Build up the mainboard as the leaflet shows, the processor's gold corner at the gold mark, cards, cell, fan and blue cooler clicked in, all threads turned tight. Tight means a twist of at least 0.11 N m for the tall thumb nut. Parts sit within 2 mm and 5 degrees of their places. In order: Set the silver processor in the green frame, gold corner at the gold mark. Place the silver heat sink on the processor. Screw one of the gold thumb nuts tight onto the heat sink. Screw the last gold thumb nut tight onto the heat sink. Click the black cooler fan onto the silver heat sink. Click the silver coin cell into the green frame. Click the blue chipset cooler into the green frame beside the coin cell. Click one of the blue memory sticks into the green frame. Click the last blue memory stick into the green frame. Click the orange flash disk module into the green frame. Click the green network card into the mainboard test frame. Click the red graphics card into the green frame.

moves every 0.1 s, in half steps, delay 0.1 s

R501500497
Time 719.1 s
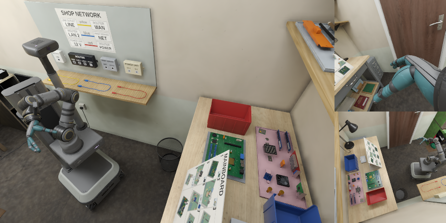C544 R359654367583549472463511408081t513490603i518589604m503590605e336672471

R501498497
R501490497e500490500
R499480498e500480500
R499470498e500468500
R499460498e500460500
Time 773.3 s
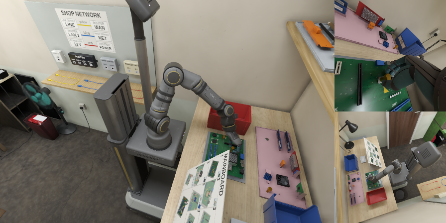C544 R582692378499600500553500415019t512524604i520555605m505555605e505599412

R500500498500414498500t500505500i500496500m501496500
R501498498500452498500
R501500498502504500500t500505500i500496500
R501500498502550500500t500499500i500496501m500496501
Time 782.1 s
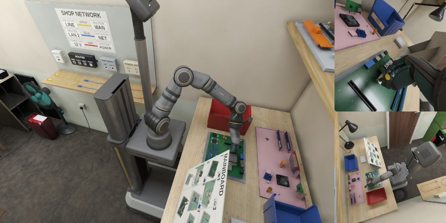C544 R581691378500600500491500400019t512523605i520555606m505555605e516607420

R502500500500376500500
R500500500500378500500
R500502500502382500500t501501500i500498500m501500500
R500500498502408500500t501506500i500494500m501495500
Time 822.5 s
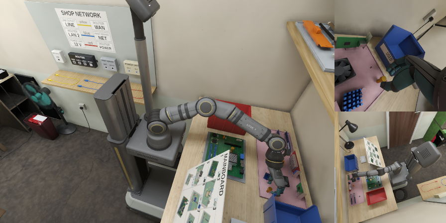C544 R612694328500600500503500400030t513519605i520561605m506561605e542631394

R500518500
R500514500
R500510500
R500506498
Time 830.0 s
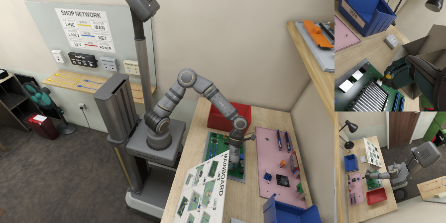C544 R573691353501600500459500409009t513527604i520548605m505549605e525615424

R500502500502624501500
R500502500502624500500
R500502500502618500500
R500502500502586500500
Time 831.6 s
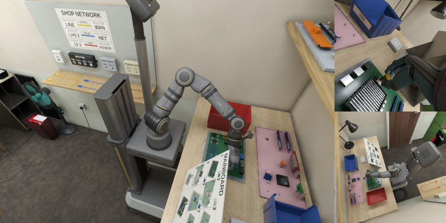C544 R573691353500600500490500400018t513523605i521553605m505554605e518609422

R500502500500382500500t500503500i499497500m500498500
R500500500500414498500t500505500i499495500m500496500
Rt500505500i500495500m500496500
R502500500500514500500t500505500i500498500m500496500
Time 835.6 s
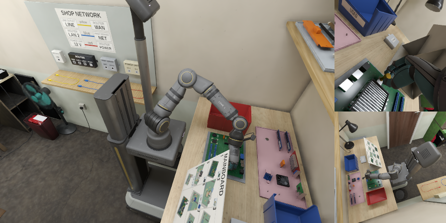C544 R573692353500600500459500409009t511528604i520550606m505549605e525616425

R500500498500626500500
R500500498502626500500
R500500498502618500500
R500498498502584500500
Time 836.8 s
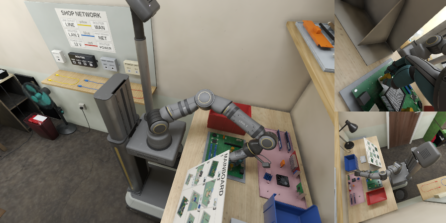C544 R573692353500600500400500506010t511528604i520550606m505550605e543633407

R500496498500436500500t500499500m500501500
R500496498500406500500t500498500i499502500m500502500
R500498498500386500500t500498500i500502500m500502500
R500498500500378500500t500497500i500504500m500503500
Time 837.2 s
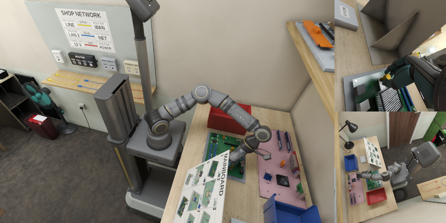C544 R573691353500600500407500464014t511525605i520552606m505552606e540629413

R500498500500374500500i500503500
R500498500500374500500t501499500
R500500498500374500500
R500500498498376500500
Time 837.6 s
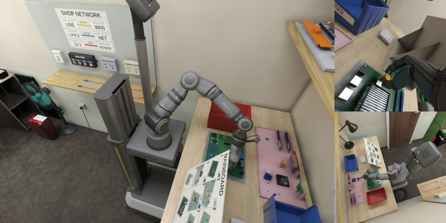C544 R573691353500600500462500408019t512523605i520555606m505555606e526617424

R500500498498376500500
R500500500500376500500
R502500500500382500500t501504500i500495500m500496500
R502500500500414498500t501506500i500493500m500494500
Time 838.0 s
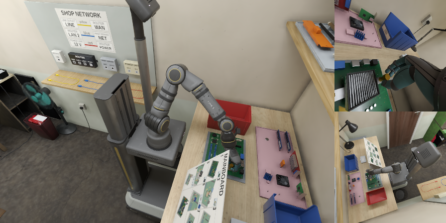C544 R573691353499600500540500408019t512523605i520555606m505555606e510603417

Rt500506500i500493500m500494500
R501500498500514500500t500501499i500493499m500494499
R501500498502560500500t500505498i499496498m500498498
R502500500500594500500t501512496i499495497m500496497
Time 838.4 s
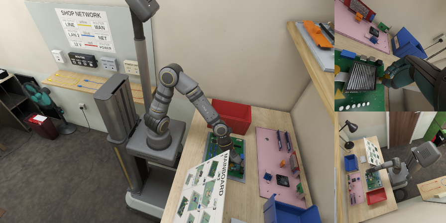C544 R573691353500600500557500418011t513525605i521549606m505549606e503598408

R500498500500614500500t502518494i498493497m500494496
R500498500500622500500t502514496i499495498m500495498
R501498498500624500500t503514496i498494498
R501498498500624500500t503515495i498493497m499493497
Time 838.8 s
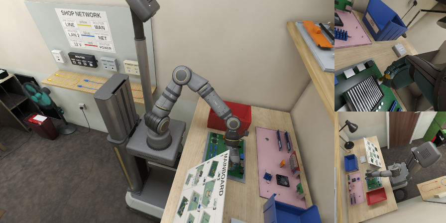C544 R573691353500600500488500401010t512527604i521549605m506550605e516609423

R501500498500626500500t503517494i498492497
R500500498500626500500
R500498498500624500500t504516495
R500498498502624500500m500492497
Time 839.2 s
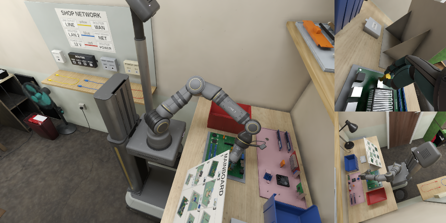C544 R573691353500600499420500440009t512528604i520549605m505550605e533623422

R500498498502618500500
R500498498502586500500
Rt502512496i499493498m500494497
R500498498500486500500t501504499i499498499m500498499
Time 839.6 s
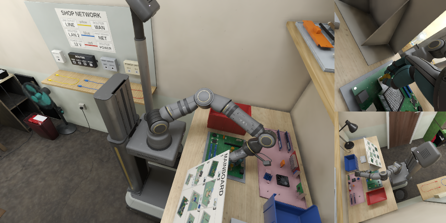C544 R573691353500600500400500502009t512528604i520549605m505550605e542632408

R500498498500442500500t500499500i500501500m500501500
R500498498500406500500t500499500i500501500m500501500
R500500498500386500500t500498500i500502500m500502500
R500498498500378500500i500502500m500502500
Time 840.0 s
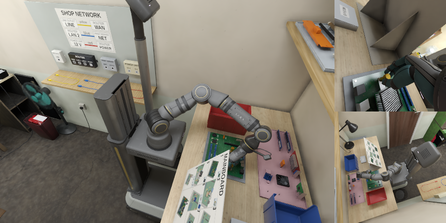C544 R573691353500600500407500464013t513526605i521551606m505551606e540629413

R500498498500376500500t500497500i500503500m500503500
R500498500500374500500e416432543
R500500500498374500500t500499500i500502500m500502500
R500500498498374500500
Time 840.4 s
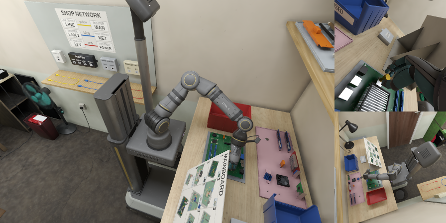C544 R573691353500600501461501408019t513523605i521554606m505554606e527617424

R500500498500376500500i499501500
R500500498500376500500
R501500498500382498500t500504500i500496500m500496500
R502500500500414498500t500506500i500494500m500494500
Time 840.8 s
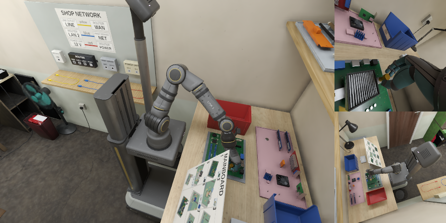C544 R573691353499600500540500408019t513523605i520555606m505555606e510603418

Ri500494500m500494500
R502498500500514500500t500500499i500493500m500494500
R501500498500558500500t500504499i499497499m500498499
R502500500500594500500t501511497i499495498m500496498
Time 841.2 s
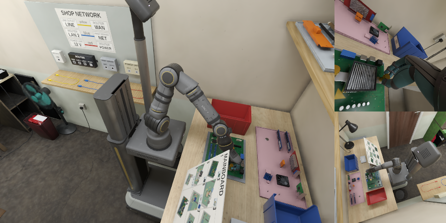C544 R573691353500600500557500418012t513525605i521549607m505549606e503598408

R500500500500614500500t502518495i498494497m499494496
R502498500500624500500t502514496i499495498m500495497e587574563
R501500498500626500500t502514496i499494498m500494497
R500500498500624500500t503515495m500493497
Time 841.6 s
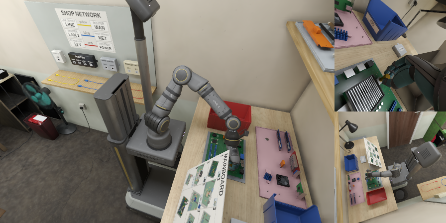C544 R573691353500600500488500401010t512527605i520549606m505550606e517609424

R500500498500624500500t503517494i498493497m499492496
R500500498500624500500
R500500498500626500500i498492497
R500498498502624500500
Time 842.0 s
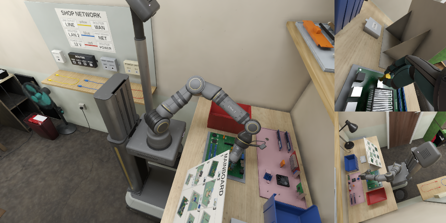C544 R573691353500600499420500440009t512528604i520549605m505550605e533623422

R500498498502618500500
R500498498502586500500
R500498498500548500500t503514495i498492497
R500498498500518500500t503515495
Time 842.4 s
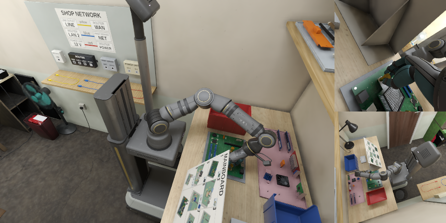C544 R573691353500600500400500502009t512528604i520549605m505550605e542632408

Rt503511497i499494498m500494498
hold
hold
R500500498500468500500t501506498i499497499m500497498
R500500498500434500500t500501500i499500500m500500499
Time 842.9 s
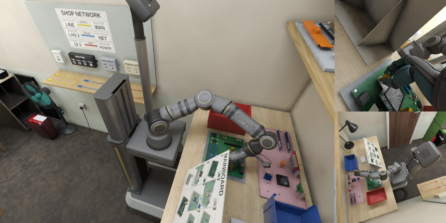C544 R573691353500600500400500507010t512528605i521549605m505550606e543633407

R500498500500402500500t500499500i500501500m500501500
R500498498500386500500t500499500i500501500m500502500e451456578
R500498498500378500500t500498500i500502500m500502500
R500498498500376500500t500497500i500503500m500503500
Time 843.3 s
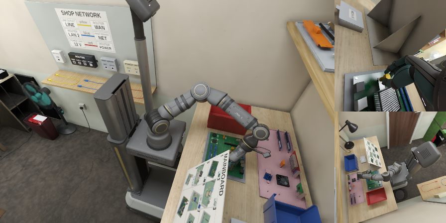C544 R573691353500600500411500455013t512526605i521551606m505552606e537627417

R500498500500376500500t500497500i500503500m500503500
R500500500498374500500t500499500i500503500
R500500500498374500500
R500500498500376500500
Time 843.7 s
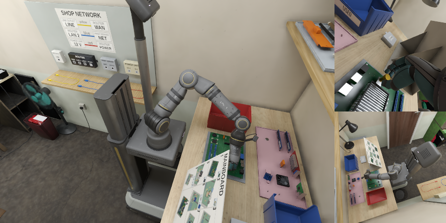C544 R573691353500600500471500404019t512523605i521554606m505555605e522614425

R500500498500376500500
R501500498500382500500t500505500i499496500m500497500
R502500500500414498500t500507500i499493500m500495500
Rm500495500
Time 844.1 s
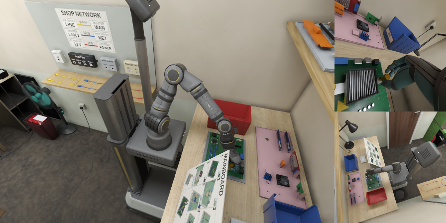C544 R573691353499600500540500408019t512523605i521555606m505555605e506600413

R501500498500514500500t500501499i500493499m500494499
R501500498500558500500i500498499m500494500
R502500500500594500500t501510498i499495499m500498499
R500498500500614500500t502517496i499494498m500497498
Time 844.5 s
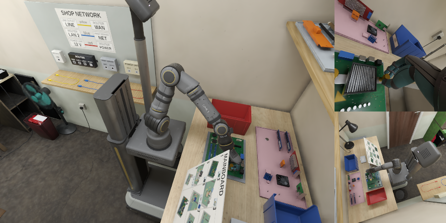C544 R573691353500600500551500414012t512525605i520549606m505549606e506600412

R502500500500624500500t502521493i498491497m500494496
R501500498500626500500
R501500498500626500500t504519493
R500500498500624500500m499492496
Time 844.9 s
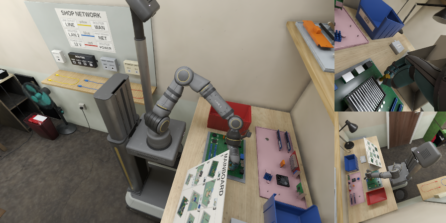C544 R573691353500600500478500402009t511528605i520549606m506550605e521613426

R500500498500624500500t505518494
R500500498500624500500
R500500498502626500500
R500500498502618500500
